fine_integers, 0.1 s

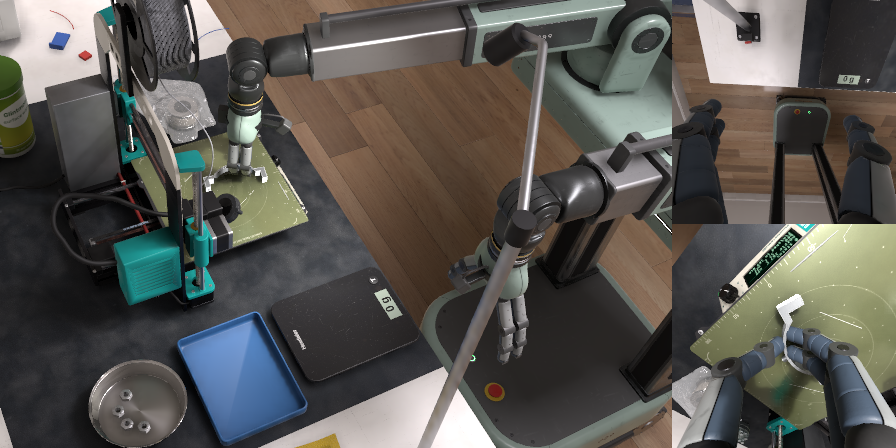R 679 -350 94, 1 1 -100, 58 81 1, 0, tips 0 -7 145, 12 9 146, -12 9 146. L 535 173 252, 0 0 -100, 0 -100 0, 126, tips 0 75 145, 12 -74 147, -12 -74 147. Camera 1144 634 1309, -36 -51 -78, -88 46 10
67915,-35017,9400,9579,29860,189,0,0,-698,14472,1151,896,14621,-1151,891,14609,53540,17319,25198,-31405,8,-36,12610,0,7515,14544,1152,-7409,14652,-1151,-7409,14653

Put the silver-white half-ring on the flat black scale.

67892,-35093,10385,9580,29852,185,0,0,1676,13082,1152,-970,13664,-1151,-986,13659,53524,17380,25201,-31407,9,-47,12610,0,7516,14544,1151,-7410,14652,-1151,-7410,14652
